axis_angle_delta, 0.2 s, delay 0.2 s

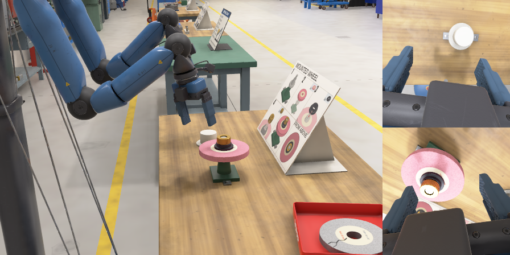R 530 -248 179, 22 -1 -97, -67 72 -16, 94. L 540 92 230, 36 -10 -93, -12 -99 6, 94. Base. Camera 444 -1521 597, 5 94 -33, 100 -6 -3

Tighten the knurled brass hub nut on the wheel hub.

right position: -4.8 0.4 1.3; rotation: -0.14 -0.99 0.00 5.1
left position: 0.0 0.0 0.0
base: 0.0 0.0 0.0
